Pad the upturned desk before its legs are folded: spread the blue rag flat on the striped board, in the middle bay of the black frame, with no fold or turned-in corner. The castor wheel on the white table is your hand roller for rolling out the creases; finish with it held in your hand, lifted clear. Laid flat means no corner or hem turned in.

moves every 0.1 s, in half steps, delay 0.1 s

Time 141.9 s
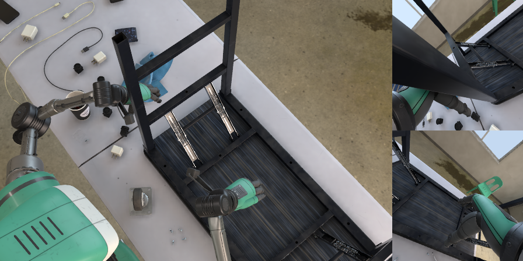C565 R525820348500600499580501560096t515488623i521606624m504606625r487607622l472604602e515809257 L454840428500600500420500440096t515512623i521394624m504394625r488393622l472396602e364839420

hold
R497500500
R488506506503500505500
R472514516507498513500e500500500
R455524525511496521500e499496494
R434530532514498531500e500498497 L498498499
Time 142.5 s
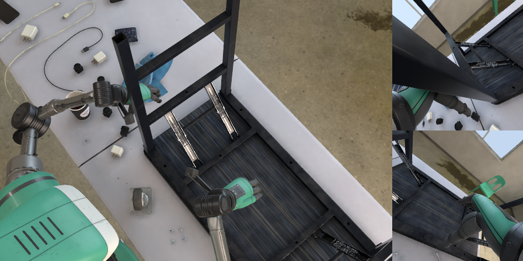C565 R522821349495600502579503561096t515488623i521606624m504606625r487607622l472604602e515810257 L454840429500600500420500440096t515512623i521394624m504394625r488393622l472396602e364839420

R412536535515500542500e500500497
R390540536515504555500e500500497
R374540531514508570500e499500494
R361536526510514581500e499498494
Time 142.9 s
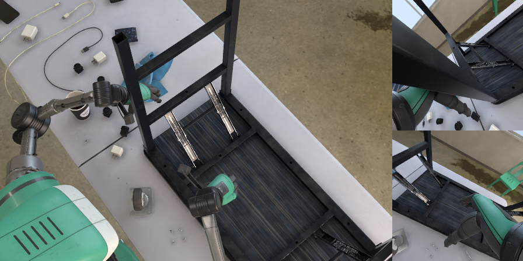C565 R503829357466593513576519562096t515488623i521606624m504606625r487607622l472604602e515809257 L454840428500600500420500440096t515512623i521394624m504394625r488393622l472396602e363838419

R354526518503524594500e499500494
R353514509493532603500e499498492
R361502503481540612500e499500492
R378492501467548617500e500504490
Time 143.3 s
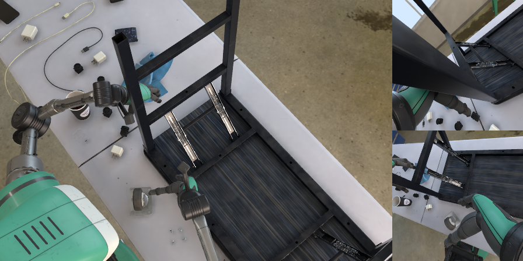C565 R471833362419553525558564551096t515488623i521606624m504606625r487607622l472604602e515809255 L454840429500600500420500440096t515512623i521394624m504394625r488393622l472396602e364839420

R401486504455556619500e499502492
R425488508444560621500e500500487
R451496510434562621500e499502492 L500500500
R475508513426564615500e500502490
